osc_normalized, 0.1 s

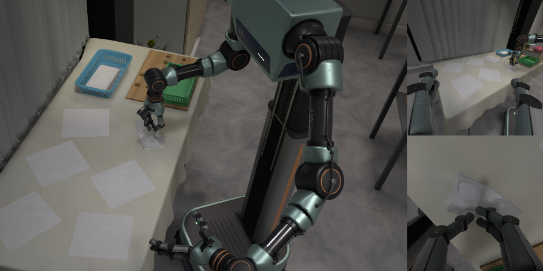R 344 -247 804, 0 0 -100, 48 -88 0, 2, tips 0 -10 145, 12 9 147, -12 9 147. L 490 381 1027, 38 -89 -23, -92 -40 1, 126, tips 0 75 145, 12 -74 147, -12 -74 147. Base. Camera 801 1038 2064, -34 -64 -68, -92 38 11

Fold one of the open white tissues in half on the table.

[-0.009, -0.002, -0.004, 0.010, -0.008, -0.108, 0.96, 0.000, 0.000, 0.000, 0.000, 0.000, 0.000, 0.000, 0.000, 0.000, 0.000, 0.000, 0.000, 0.000, 0.000, 0.000, -1.00, 0.000, 0.000, 0.000, 0.000, 0.000, 0.000, 0.000, 0.000, 0.000, 0.000, 0.000, 0.000]
